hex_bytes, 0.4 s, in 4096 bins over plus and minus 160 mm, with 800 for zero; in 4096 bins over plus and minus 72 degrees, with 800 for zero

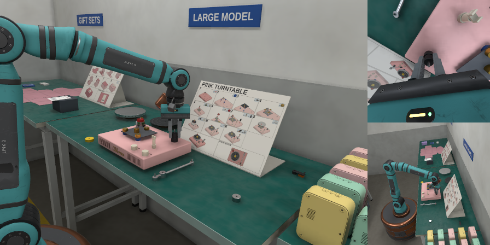R -24 379 1026, 0 100 0, -99 0 -10, 22. Base. Camera 460, 1 30 95, 100 -3 0

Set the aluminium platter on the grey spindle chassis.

7FC80A7F87FF7F8801B06800800800
